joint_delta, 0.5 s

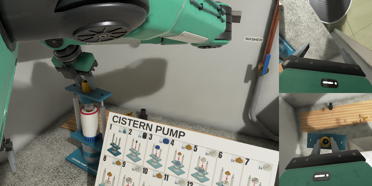R joints 61 56 -80 134 44 -104 -65, 463 -285 1093, 34 -32 -88, -68 -74 1, 32. L joints 13 10 -54 116 18 -115 61, 347 3 942, 0 0 -100, 0 100 0, 110. Torso joints 836. Base. Camera -203 -198 1402, 83 -32 -46, -36 -93 0

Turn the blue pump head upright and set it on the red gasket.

R491496492497480510502490 B500500500
